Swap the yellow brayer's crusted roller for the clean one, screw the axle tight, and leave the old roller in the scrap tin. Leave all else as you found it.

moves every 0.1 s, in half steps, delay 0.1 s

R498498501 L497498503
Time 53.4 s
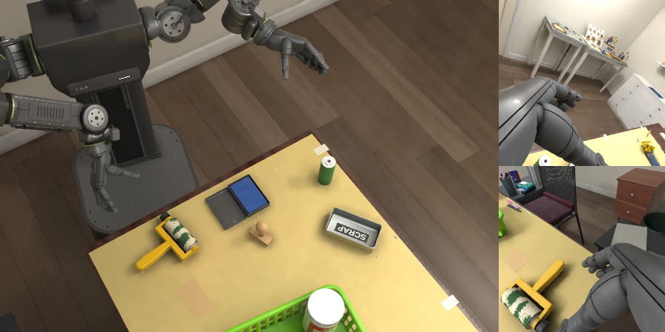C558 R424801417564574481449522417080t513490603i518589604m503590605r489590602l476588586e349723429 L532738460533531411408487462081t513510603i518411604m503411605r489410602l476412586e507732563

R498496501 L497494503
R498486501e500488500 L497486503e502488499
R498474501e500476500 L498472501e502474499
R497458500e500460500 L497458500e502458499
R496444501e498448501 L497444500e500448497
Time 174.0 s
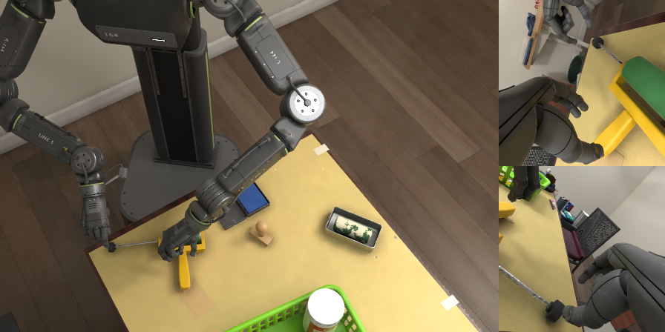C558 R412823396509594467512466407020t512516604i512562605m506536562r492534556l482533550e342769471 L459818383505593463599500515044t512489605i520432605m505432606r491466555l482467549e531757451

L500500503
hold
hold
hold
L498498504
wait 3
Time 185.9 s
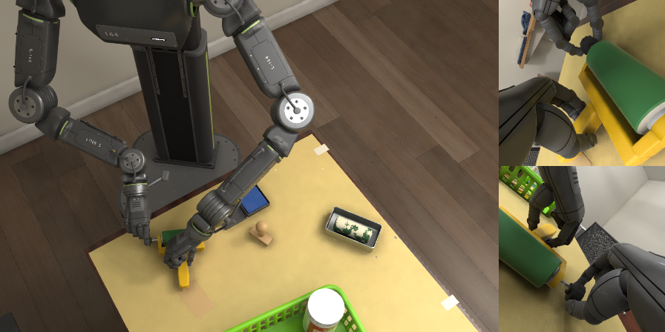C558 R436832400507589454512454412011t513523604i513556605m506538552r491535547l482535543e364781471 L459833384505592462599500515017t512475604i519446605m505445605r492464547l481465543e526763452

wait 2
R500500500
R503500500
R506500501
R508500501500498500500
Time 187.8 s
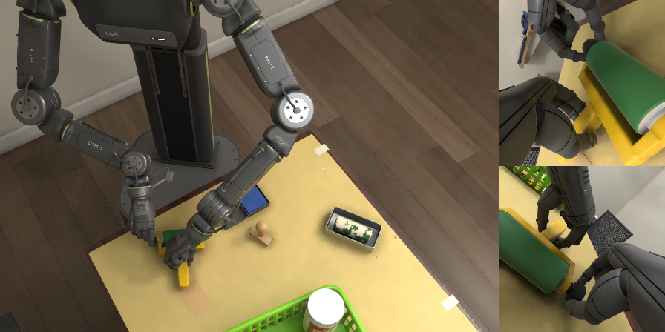C558 R438832400504594467512467406010t513523604i513556605m506538552r491535547l482535543e367778466 L459833384505592462599500515017t512475604i519446605m504445605r492464547l481465543e526763452

R504500486590498512500
R504500489580498510500
R504498492562500506500t501514496i502489497r500501499
R503498497541500503500
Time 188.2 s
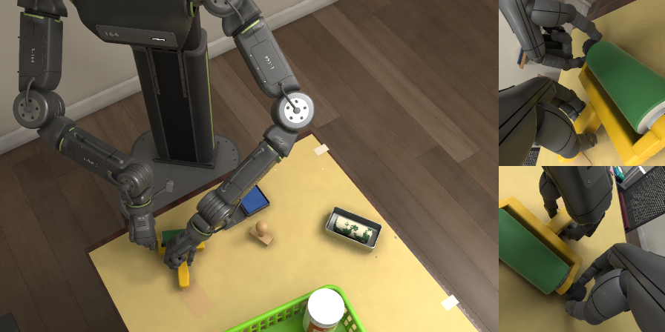C558 R438833399497599516513517402011t512523604i513555604m506538552r491535547l482535543e375769456 L459833384505592462599500515017t512475604i519446605m504445605r492464547l481465543e526763451

R502498499
hold
hold
hold
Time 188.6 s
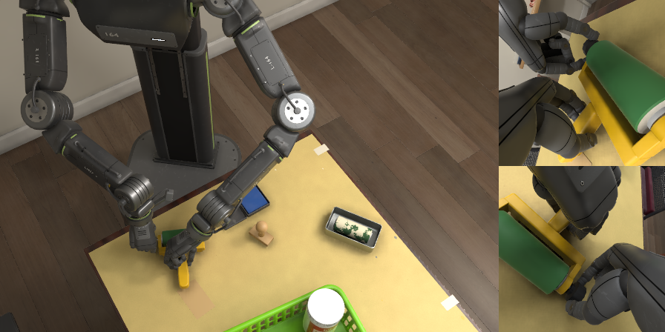C558 R439832399495594533513534407011t512523604i513555605m506538552r491536547l482535543e380766454 L459833384505592462599500515017t512475604i519446605m504445605r492464547l481465543e526763451

hold
Rt501511497i501491498
Rt500504499i500497499
Rt500499500i500501500
Rt500499500i500501500
Rt500498500i500502500
R498500501t500498500i500502500
Rt500497500i500503500
Rt500497500i500502500m500500502r500499501l500500501
Rm500499505r500498503l501498502
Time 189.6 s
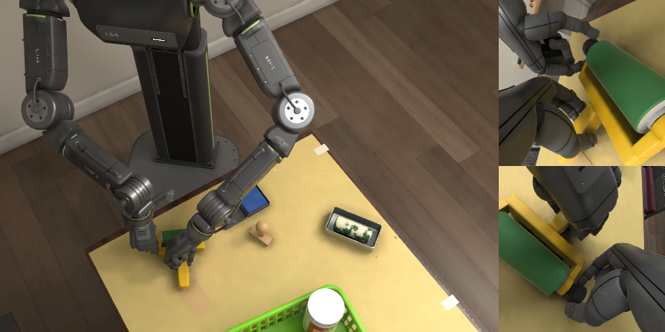C558 R439832399496594534513534407016t512520604i512559605m506538552r491536547l482535543e380766453 L459833384505592462599500515017t512475604i519446605m504445605r492464547l481465543e526763451

Rt501498500i501501500m500499507r500499505l500499504
Ri500501500m500499506r500499503l500499503
R499494498m500500505r500500502
R499488498r500501503l500500501
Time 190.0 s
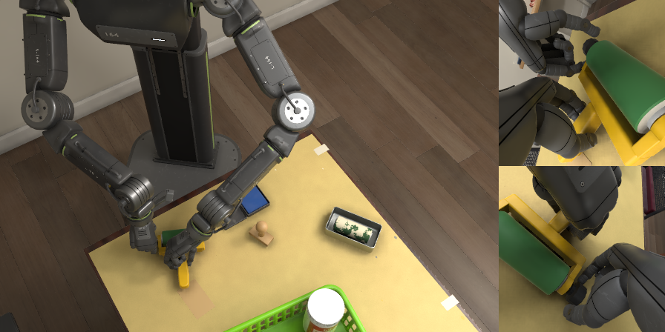C558 R439832399495594534513534407018t512517604i513561605m506536559r492534551l482533546e380766454 L459833384505592462599500515017t512475604i519446605m504445605r492464547l481465543e526763451

R500478500492500499500r500501503l500500501
R500472503482500500500
R497470513465502498500l501500501
R493472523448504496500r500499501l501500501
